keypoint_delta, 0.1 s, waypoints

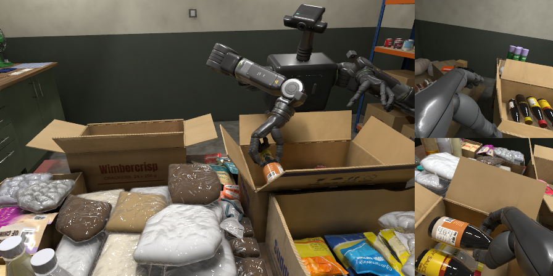R 172 403 696, 10 89 -44, -99 8 -6, 34, tips 15 21 124, 23 72 125, 6 68 125, -11 42 56, -22 42 51. L 540 298 888, -54 63 -56, -53 27 80, 96, tips 15 12 123, 21 -106 124, 4 -106 125, -13 -107 122, -28 -104 102. Camera 577, -1 42 91, 100 2 0

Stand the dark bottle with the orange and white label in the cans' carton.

R506430504472516525501507519t504531490i499485496m500485494r501499501l501499501 L500500500501501500501500500
